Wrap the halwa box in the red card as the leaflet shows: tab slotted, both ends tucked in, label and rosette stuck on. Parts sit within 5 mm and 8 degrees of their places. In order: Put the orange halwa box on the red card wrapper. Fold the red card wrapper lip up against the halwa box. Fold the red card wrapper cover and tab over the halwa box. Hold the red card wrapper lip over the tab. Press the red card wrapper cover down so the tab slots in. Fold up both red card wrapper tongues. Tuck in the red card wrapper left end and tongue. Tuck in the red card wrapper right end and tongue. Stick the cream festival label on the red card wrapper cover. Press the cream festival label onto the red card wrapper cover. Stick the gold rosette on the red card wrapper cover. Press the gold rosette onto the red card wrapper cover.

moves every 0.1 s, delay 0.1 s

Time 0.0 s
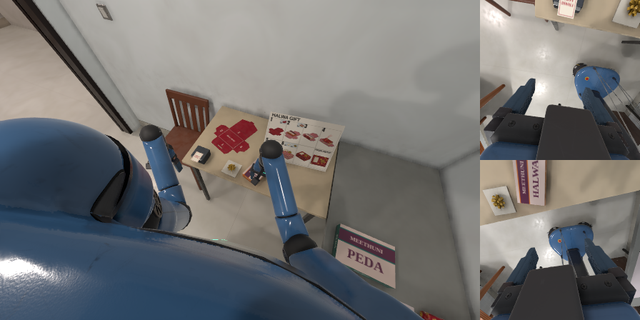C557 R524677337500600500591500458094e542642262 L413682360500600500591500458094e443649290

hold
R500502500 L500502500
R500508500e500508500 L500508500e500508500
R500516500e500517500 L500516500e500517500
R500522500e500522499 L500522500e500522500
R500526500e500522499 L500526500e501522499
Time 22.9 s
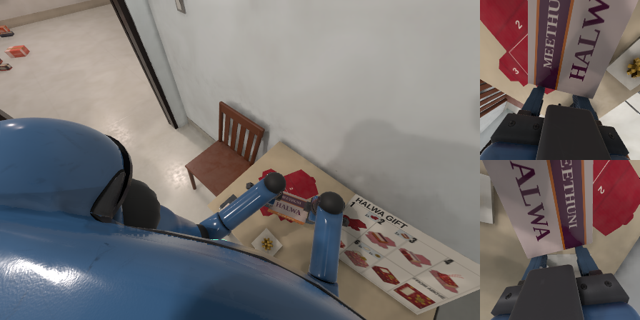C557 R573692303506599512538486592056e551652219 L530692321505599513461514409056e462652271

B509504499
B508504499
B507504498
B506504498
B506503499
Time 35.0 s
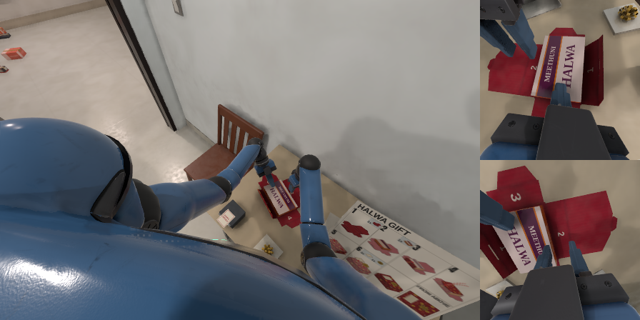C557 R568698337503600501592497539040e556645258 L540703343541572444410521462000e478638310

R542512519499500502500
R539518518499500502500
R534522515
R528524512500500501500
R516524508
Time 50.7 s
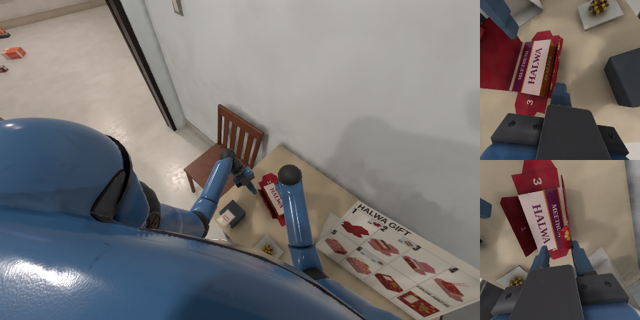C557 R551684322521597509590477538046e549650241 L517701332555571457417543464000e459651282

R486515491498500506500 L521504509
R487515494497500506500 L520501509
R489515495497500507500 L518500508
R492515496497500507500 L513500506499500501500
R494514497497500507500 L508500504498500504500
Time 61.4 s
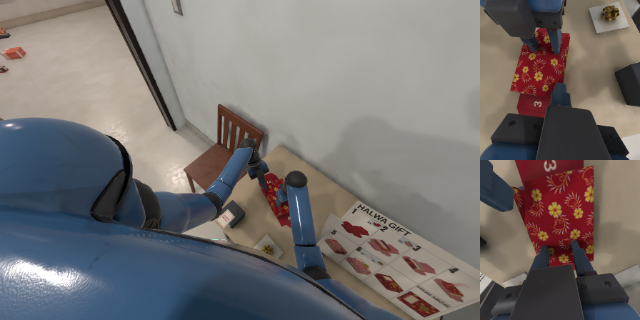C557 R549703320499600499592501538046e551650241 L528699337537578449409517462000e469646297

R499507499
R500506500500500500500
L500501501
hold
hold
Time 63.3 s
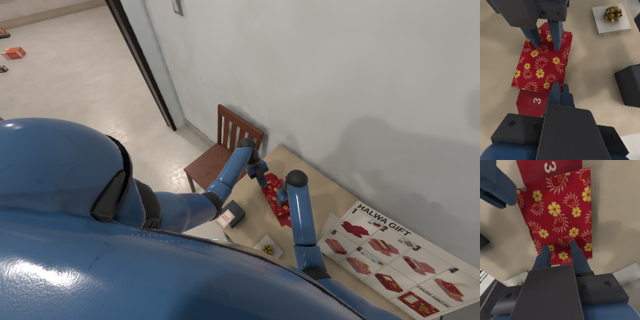C557 R549701320499600499593501536033e551650241 L527698339537579451411515456014e469646297

R499498500500505500500 L492501511499484507500
R499498499500506500500 L492500511500484508500
R499498498500506501500 L491500510500483508500
R499497498500507501500 L491500510500483508500
R499497498500507500500 L492500511499483507500
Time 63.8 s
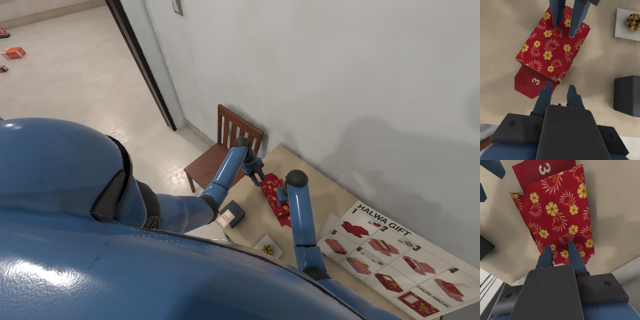C557 R549700320498600500596502527032e551650241 L523699345540584463428503430032e466647294

R499497499500507500500 L492501511499483507500
R499497499500507500500 L491501511500483508500
R499497499500507500500 L490500511500483508500
R499498498500507500500 L491500510500484507500
R499497498500507500500 L491500510500484507500
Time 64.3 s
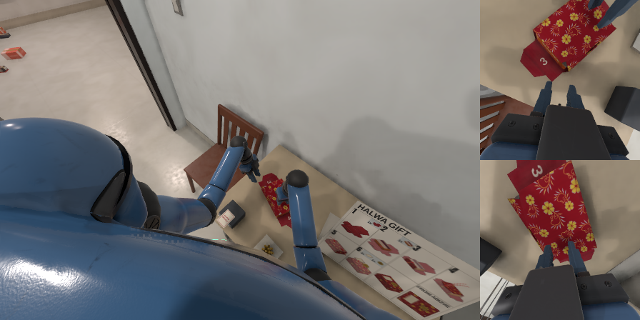C557 R548698319498600500599502513032e551650240 L518699351538589475455494411032e465648292

R499497499500507500500 L491500511499483508500
R499497499500507500500 L491500511499483508500
R499497499500507500500 L491500511500483508500
R499497499500507500500 L490500510500483508500
R499497498500507500500 L490500510500484507500
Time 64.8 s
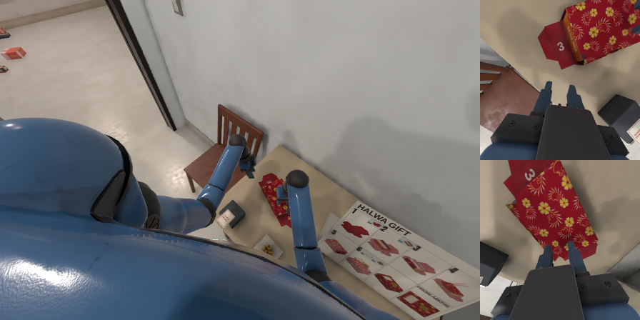C557 R548697318498600500600502500032e551650239 L513699357531594485487489401032e464648292

R499498498500507500500 L490500510500484507500
R499498499500507500500 L490500510500483508500
R499497499500507500500 L490500510499483508500
R499497499500507501500 L490500510499483507500
R499498499500506501500 L490500510500483507500
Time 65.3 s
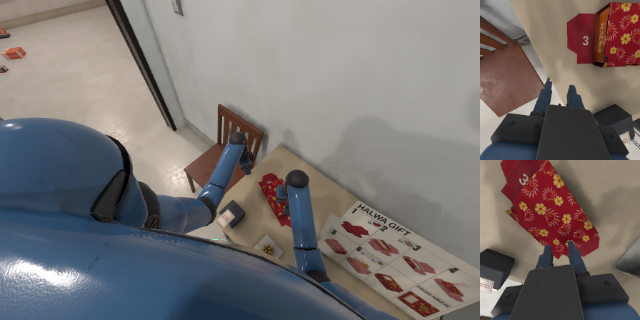C557 R547695318498600500599502486032e551651239 L508699363520598493521489403032e465648294

R499498499500505500500 L490500510500483508500
R499498499500504500500 L490499509500484508500
R499499499500503500500 L490499508500485507500
R500499499500503500500 L491500507499486506500
R500499499 L494500506499489505500
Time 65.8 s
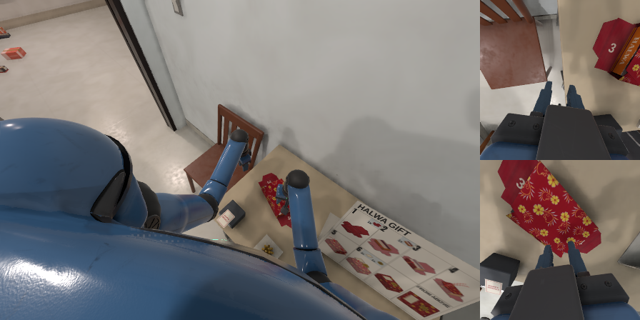C557 R547695317498600501597502477032e551651239 L502699368508600497551494414032e466646296

R500499499500502500500 L496499505500493504500
L498500502500497502500
L499500500
hold
hold
hold
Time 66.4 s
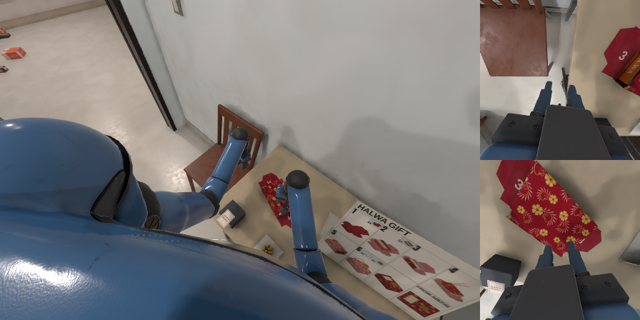C557 R547694317498600501597502474032e551651238 L500699370503600497561496421032e467645299

hold
L500499499
R500499499
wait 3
B500500495
B500500482
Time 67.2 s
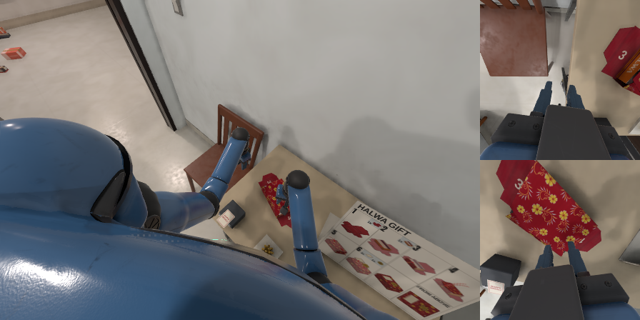C557 R547694317498600501597502474032e551651238 L500699370503600497561496421032e467646298

B500500465
B499501451
B499501442
B499500441
B499500448
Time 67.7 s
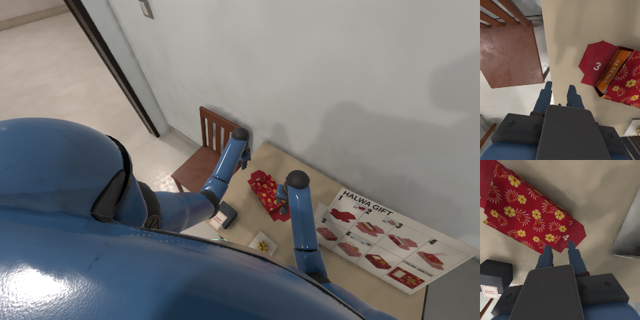C557 R547694317498600501597502474032e550651238 L500699370503600497561496421032e467646298

B499501460
B500501477
hold
hold
hold
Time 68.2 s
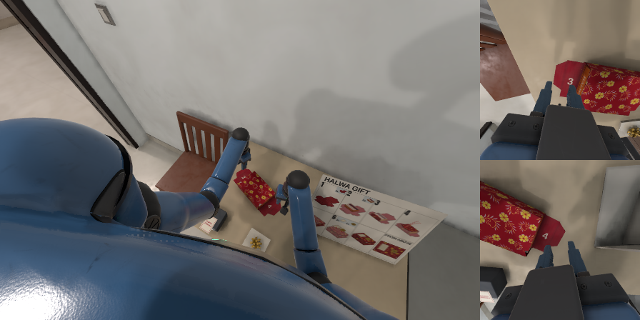C557 R547694317498600501597503474032e550651238 L500699370502600497561496421032e467646299

hold
hold
R500501499500504500500 L500500499
R499503498500509500500 L500502500
R497505497500513500500 L500503500
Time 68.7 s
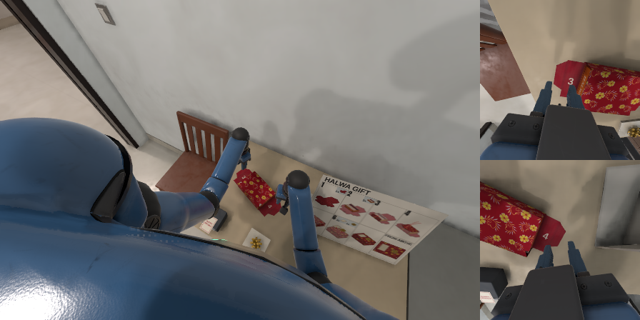C557 R546694317498600501596502472032e550651238 L500699370503600497561496421032e467646298

R497506497500516500500 L500502500
R498507497501518501500 L500502500
R498507497501518501500
R498507497500518500500 L500501500
R498507497500517500500 L500501500
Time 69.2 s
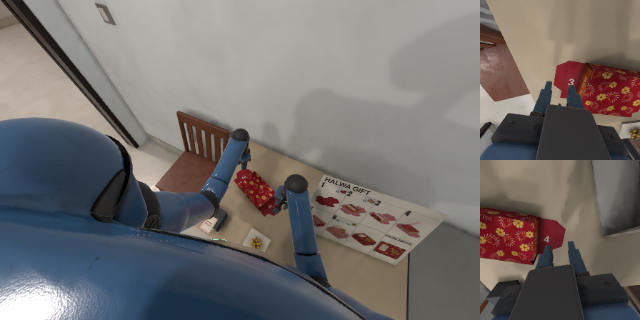C557 R545698315497600502583503445032e551651235 L500700370503600497561496421032e467646298

R498506497500516501500 L500502500500499500500
R498505497500515501500
R498504498500511500500 L500501499
R498503498500507500500
hold
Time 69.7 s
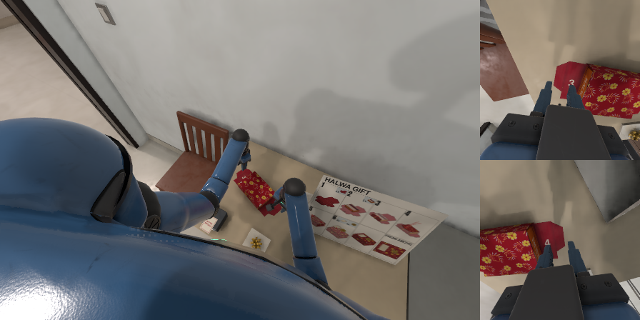C557 R544701314498600503564504423032e550652233 L500701370503600497562496421032e467646298

L500500500
hold
hold
R500506501501500500500 L500507500
R499514502 L499514500
R499520501 L499520501
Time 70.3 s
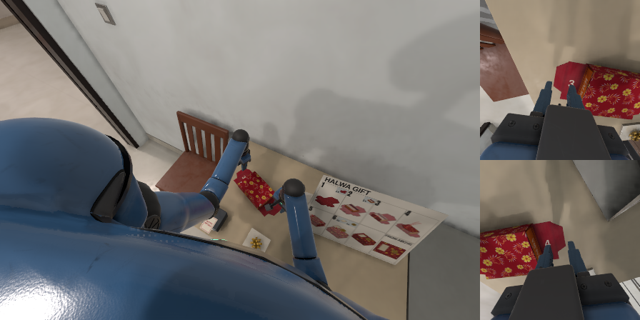C557 R544702314497600503562504421032e550652232 L500703370503600497562496421032e467646298

R499522501 L499522500
R500521500 L500520500
R500517500 L500517500
R500512500 L500513500
R500508500 L500508499
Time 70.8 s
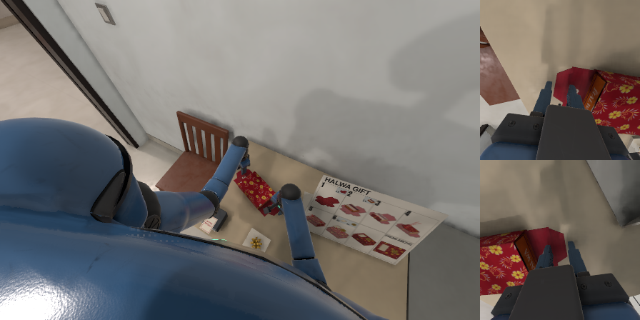C557 R544714314497600503562504421032e550652232 L500714370503600497562496421032e467645299

R499504501501501500500 L502503498500500500500
R497502503501501501500 L503502497499500499500
R495502505501500501500 L504502495
R495502506 L504502494
R496502505 L503502496
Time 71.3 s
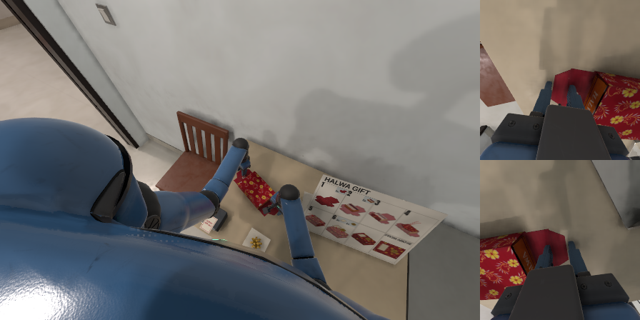C557 R543715316497600504561505421033e550652234 L501715370503600497562496421033e467645299

hold
hold
R498501502 L501501498
R499500501 L501501499
R499499501 L501500499
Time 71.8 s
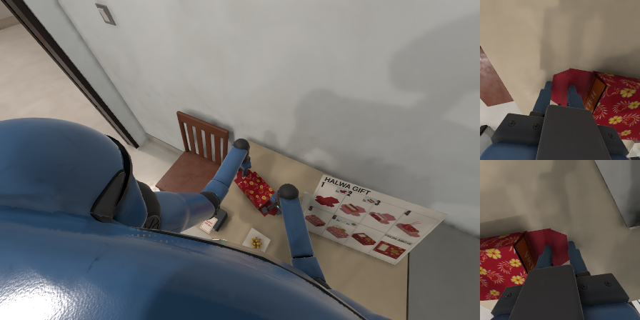C557 R543715315498600503562504421033e550651234 L501715369503600497562496421033e467646298

R499498501 L500498499
R499497501 L500497499
R499496501 L501497499
R499496501 L501496499
R500496501501500501500 L500496499
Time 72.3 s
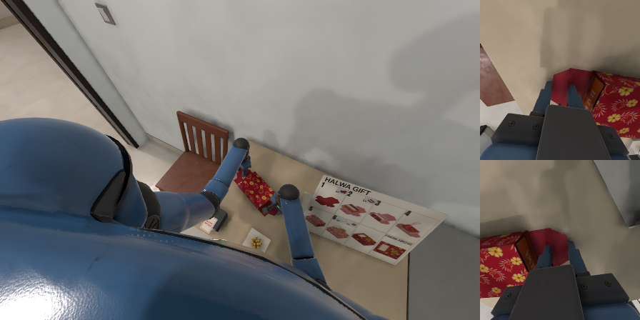C557 R543714315497600504561505421032e550652233 L501714369503600496562495421033e467646298

R501497499 L498498501499500500500
R503499496 L497500503
R503502496 L497502503
R502504497 L498503503
R501505499 L499504502
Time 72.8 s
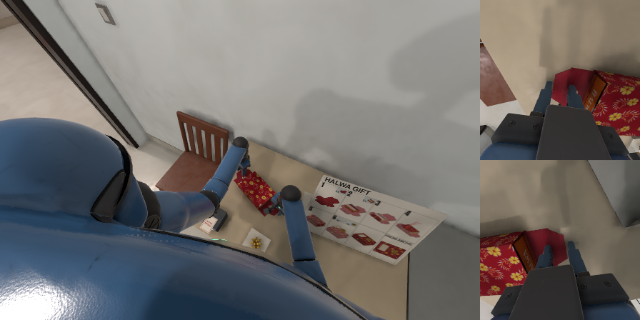C557 R544714314496600505561506421032e551652231 L500714369503600495562494421032e467645299

R500505500 L500504500
R498502502 L502503498
R496502504 L503502496
R495502506 L504502494
R495501506 L504501495
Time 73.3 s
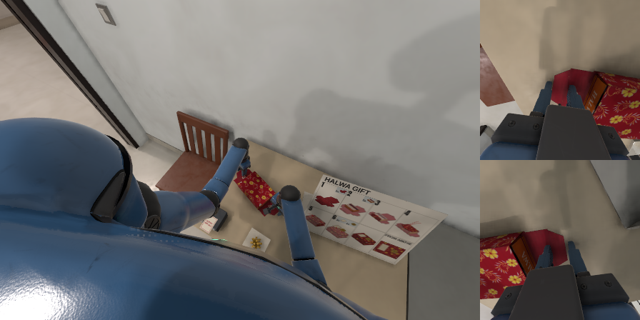C557 R543715315497600504561505421033e550652233 L501715369503600496562495421033e467645300

R497501504500500500500 L503501497500500500500
R498501504500500500500 L502501498501500500500
R498500504498500498500 L501500498503500502500
R497499504496500497500 L501499498504500504500
R497499504495500496500 L502499498505500505500
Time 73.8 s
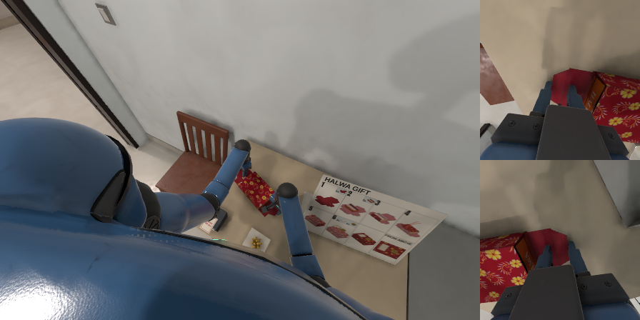C557 R543715315500600500562500421033e550651235 L501715369500600501562501421033e468646297

R498498503494500495500 L502499498506500505500
R498498503494500495500 L502499497506500505500
R497497504495500496500 L502498497506501504500
R497496504498500498500 L502497496
R497495505502500501500 L503495496498500499500
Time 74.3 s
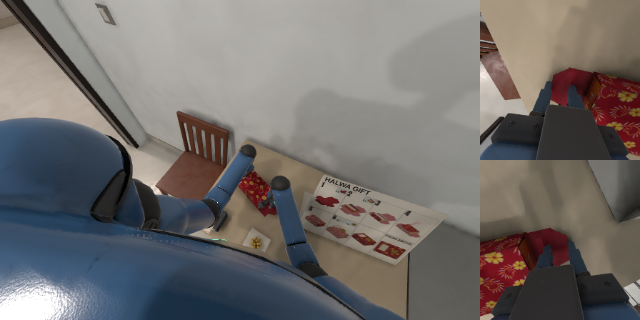C557 R543714315510599488561484422033e548650243 L501714368490599513561516422033e468648292

R496493506505500504500 L504495495495500497500
R496493506507500506500 L504495495493500494500
R495494506509500507500 L504495494491500493500
R496495506509500507500 L504496494491500493500
R498496504506500504500 L502497497494500495500
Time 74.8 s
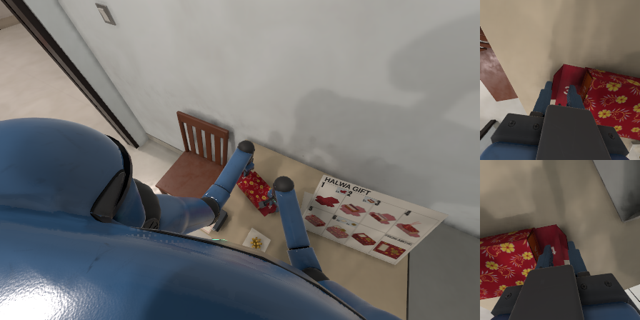C557 R541711318501600498561498421032e549650240 L503711366498600502561503421032e468647293

hold
R499500500
hold
hold
hold
R500500500502500502484 L500500500498500499484
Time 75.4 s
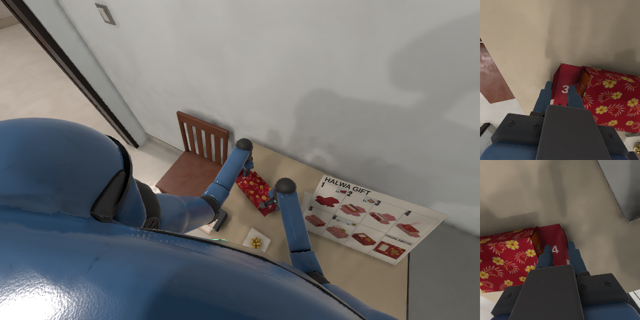C557 R540710318499600502561502421032e549651238 L503710366501600499561498421032e467647295

R500500500503500503482 L500500500497500498482
R499501502 L502500498
R496501505 L504501495
R496501505 L504502494
R497501504 L503502495
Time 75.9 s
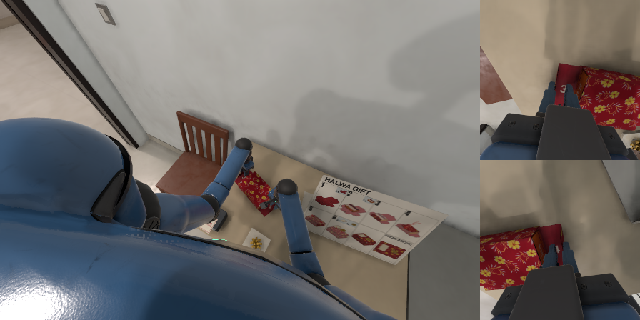C557 R540710319497600504561505421014e550651237 L504710365503600496561495421015e467647295

R498501503 L502501497
R499501500
R503501495500500499500 L497501504
R507502491499500499500 L493502508501500501500
R507505492 L493504509
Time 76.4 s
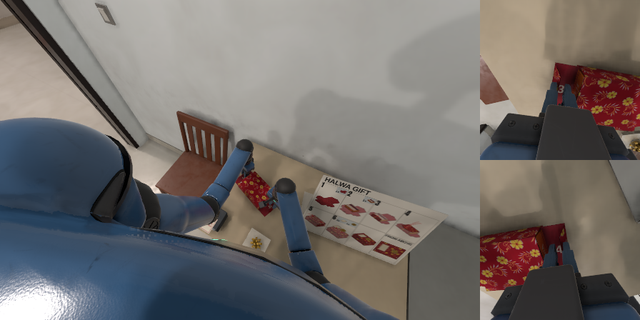C557 R539711319497600504561505421014e549651237 L504711364503600496561495421014e468647295

R505507494 L495507506
R502508497 L498508503
R500508500 L500507500
R498504503 L502504498
R496501504 L503501496
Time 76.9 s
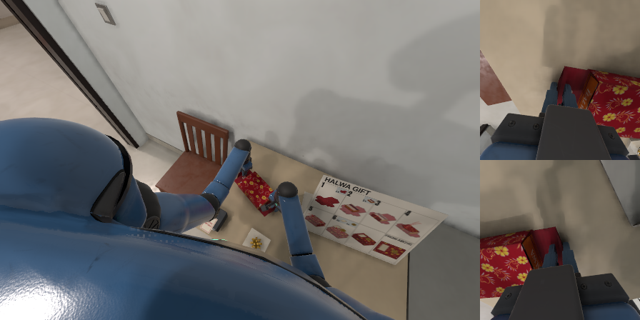C557 R542715317498600503561504421014e550651236 L502715367502600497561497421014e468646296

R497500504 L503500496
R498499503 L503500497
R498498502 L502498498
R498496502 L502496498
R498494502 L501495497
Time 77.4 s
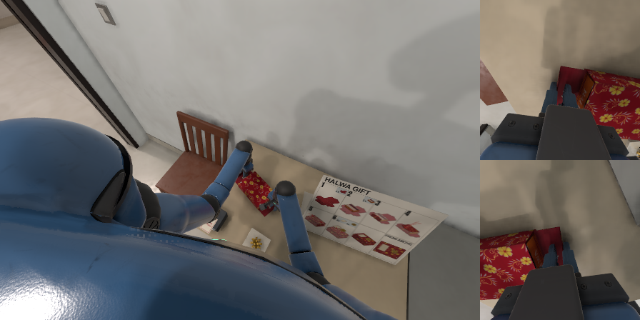C557 R540715318498600503561503421015e550651237 L503715365502600498562497421015e468646295

R498492503 L501494497
R498491503 L502493497
R498490504 L503492496
R497490504 L503491496499500499500
R497491505502500501500 L503492495498500498500
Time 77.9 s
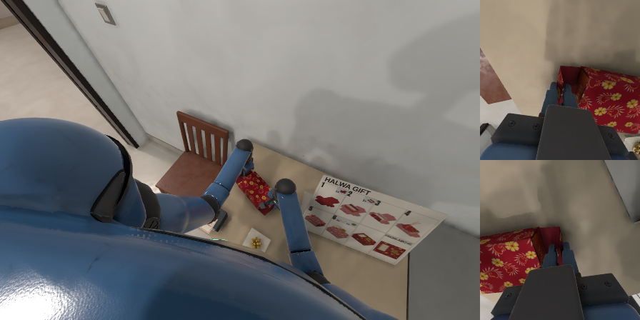C557 R540711319498600503561503421015e549651238 L504711365502600498561497421015e468647295

R496492505503500502500 L504493495497500498500
R496493505504500503500 L504494495496500498500
R497496503 L503496496497500498500
R500498501 L501498499499500499500
R502497497500500500500 L497497503501500500500
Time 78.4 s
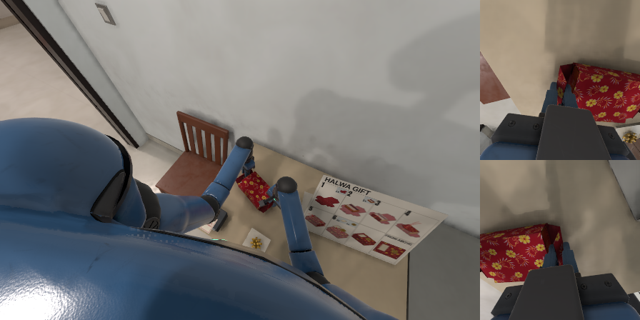C557 R538707321495600507561508421014e549651238 L506707363505600493561492421015e468647295

R505494493499500499506 L494495507502500501506
R506491492498500499500 L494491507
R505490494498500499500 L496489505501500501500
R502494497 L498493503501500501500
hold
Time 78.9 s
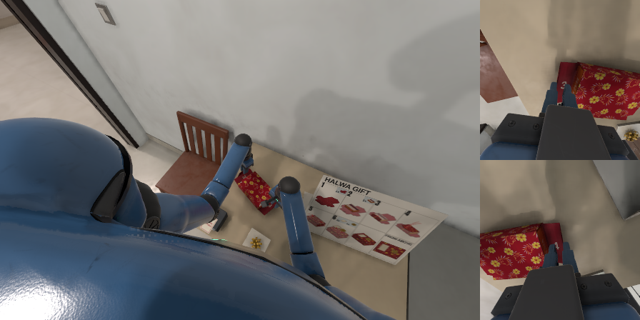C557 R540704318496600505561506421018e550651236 L503704365504600495561494421020e467647296

hold
hold
R500499499
hold
hold
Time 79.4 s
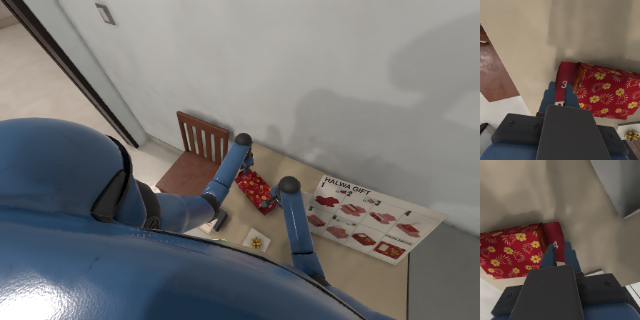C557 R540703318497600505561506421020e550651236 L503703366503600496561495421021e467646296

R500500500
hold
R498499498499498500530 L495499500500502501530
R494497493498494499500 L487499501501506502500
R491496490497491499500 L481499502502508503500
R490496488496491500500 L479498501501509504500
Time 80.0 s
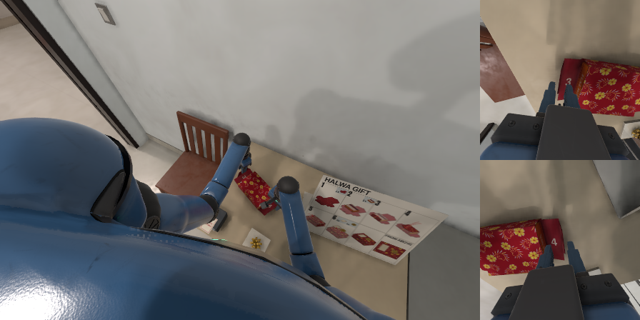C557 R539702316497600502566504425037e549651236 L500703366501600497557497418021e466647295

R491496493496489501500 L483498504500511504500
R494497503497485502500 L490498509498515503500
R497499510498483504500 L495499512497517503500
R499500511498482504500 L497501512496518503500
R500500508498482504500 L498502511496518503500
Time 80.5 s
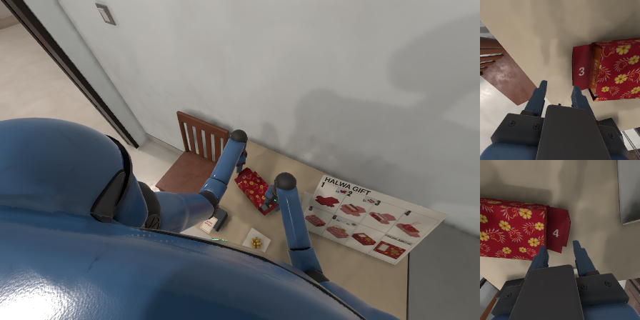C557 R535701316493600496583503445050e549651239 L493702370494600495533497406051e466646298

R501500506499482505500 L498501509496518503500
R502501504499482505500 L499502507496518502500
R502501504499482505500 L501503505495518502500
R501502505500482505500 L502504504495518502500
R501502506500483506500 L503504504495517502500
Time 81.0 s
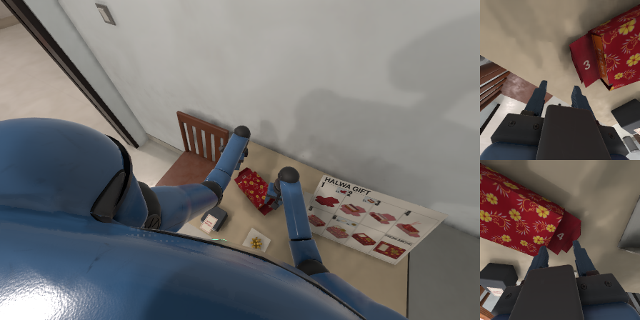C557 R536702320487599490597510477050e549649246 L493704374486598489499489401051e470642306

R500502506500483506500 L504504503495517501500
R500503507500482506500 L504504502495518501500
R500503507501482505500 L504504500494518501500
R499504507501483505500 L505504500494517500500
R499504506501484505500 L506505498495516500500
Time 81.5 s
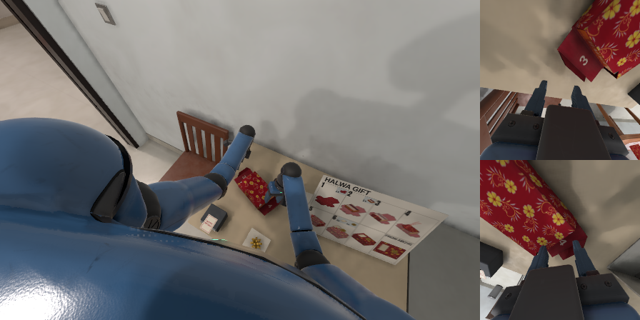C557 R536703323480597485597521510050e550647251 L495706375480597484467478408051e474637312

R499505505501486505500 L506505497495515500500
R500504503501490504500 L507505494495511500500
R500502501501495502500 L509504491497507501500
R500500500 L509503489497505501500
L508504490496506502500
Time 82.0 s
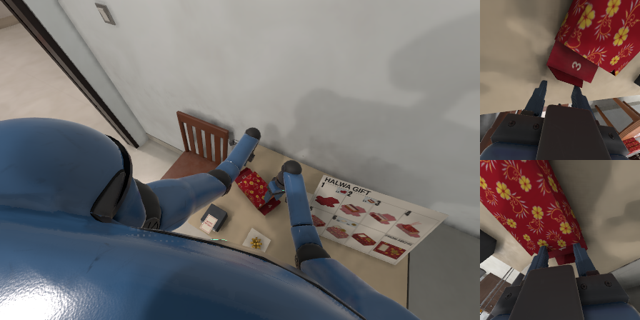C557 R536705325477596482592527529050e551645256 L499709372475595481448471420050e478635314

L506504493496506502500
L505505495496505502500
L504504497497503501500
L503500496
L503496495502498499500
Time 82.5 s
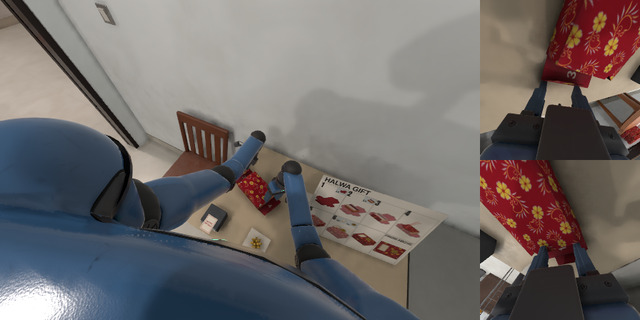C557 R536705325477596482592527529050e551645255 L502711369471593477442464427051e482632316

L503493495504495498500
L503493494505494498500
L503494494504494498500
L504495494503495498500
L504496494502496499500
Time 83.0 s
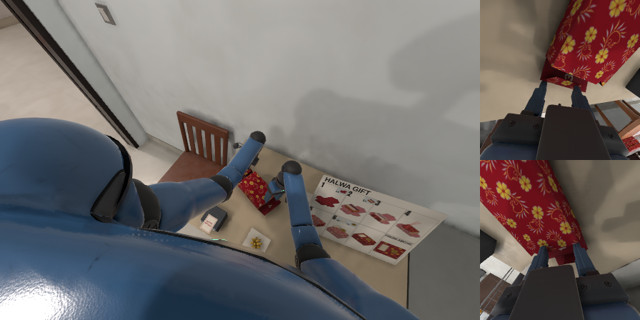C557 R536705325477596482592527529050e551645256 L504708367475595482448471420051e479637310

L504498494
L503499494
L503500495499501500500
L503501496497504500500
L503500498496507501500
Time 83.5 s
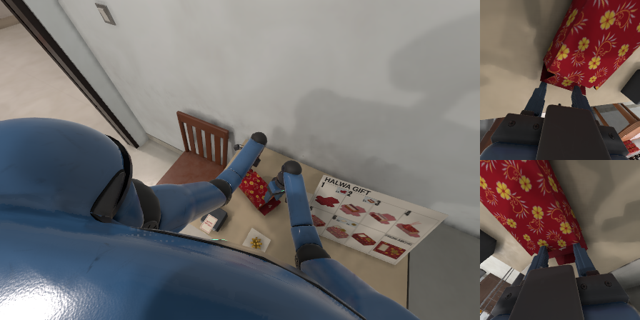C557 R536705325477596482592527528050e551646256 L505707364476595482449472418051e478639307

L502498499495507502500
L502497499495506503500
L502495499495505503500
L503495497497502502500
L504497495500499501500
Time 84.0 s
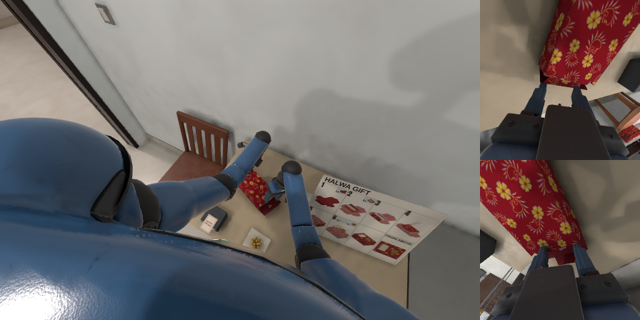C557 R536705325477596482592527528050e551646255 L506705363470592477442463427051e482636311

L504499494503496499500
L504499493505495497500
L504500493505494496500
L503501494505493497500
L501501496503495498500
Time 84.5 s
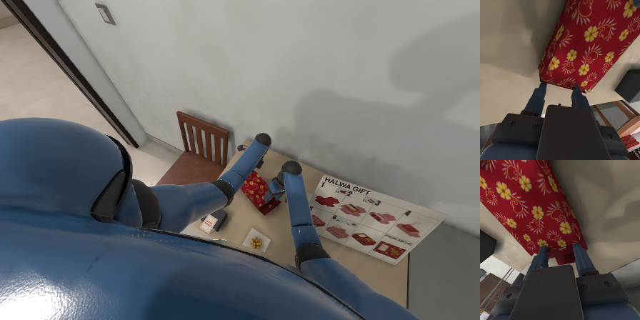C557 R536705325477596482592527528050e551646256 L508705360475595481448470420051e480639306

L501501498501498499500
hold
L500500499
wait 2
R502494498
R504490495
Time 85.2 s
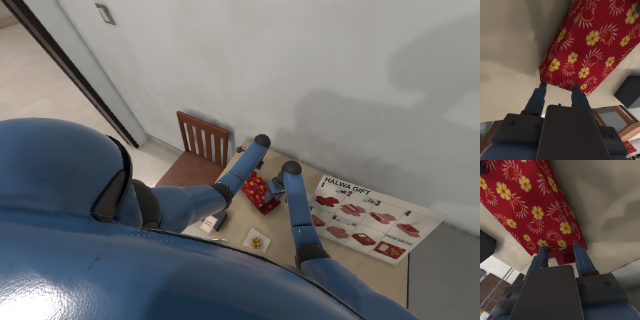C557 R536705325477596482592527528050e551646256 L509705360477596482451473417051e478641304

R508491489
R511494484
R516497480
R519502476
R519508476
